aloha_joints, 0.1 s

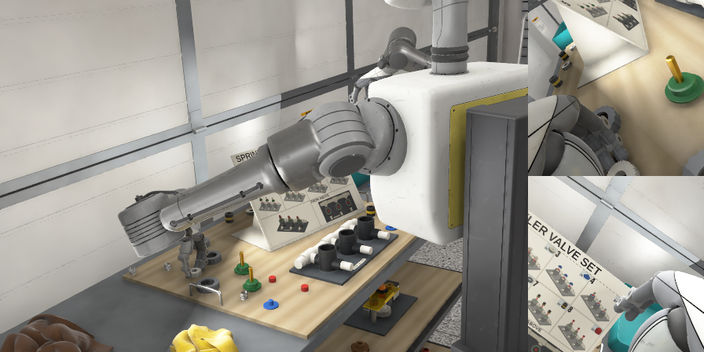R joints 43 63 -20 115 61 -87 35, 655 -351 354, 0 0 -100, 99 17 0, 104, tips 9 -10 133, 26 112 135, 6 113 135, -11 43 72. L joints 44 52 -56 85 86 -45 -31, 679 264 30, 0 -1 -100, -50 87 0, 33, tips 14 -24 134, 26 -74 135, 6 -74 135, -11 -43 72. Torso joints 790. Base. Camera -676 864 741, 81 -50 -30, -55 -83 -7
[0.776, 0.910, -0.985, 1.492, 1.500, -0.791, -0.538, 0.32, 0.014, -0.024, 0.134, 0.026, -0.074, 0.135, 0.006, -0.074, 0.135, -0.011, -0.043, 0.072, 0.747, 1.095, -0.341, 2.014, 1.061, -1.527, 0.617, 1.00, 0.009, -0.010, 0.133, 0.026, 0.112, 0.135, 0.006, 0.113, 0.135, -0.011, 0.043, 0.072, 0.790, 0.000, 0.000, 0.000]

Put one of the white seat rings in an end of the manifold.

[0.776, 0.910, -0.985, 1.492, 1.500, -0.790, -0.539, 0.16, 0.015, -0.026, 0.134, 0.026, -0.070, 0.135, 0.006, -0.070, 0.135, -0.011, -0.043, 0.072, 0.747, 1.095, -0.340, 2.014, 1.061, -1.526, 0.617, 1.00, 0.009, -0.010, 0.133, 0.026, 0.112, 0.135, 0.007, 0.113, 0.135, -0.012, 0.043, 0.072, 0.790, 0.000, 0.000, 0.000]
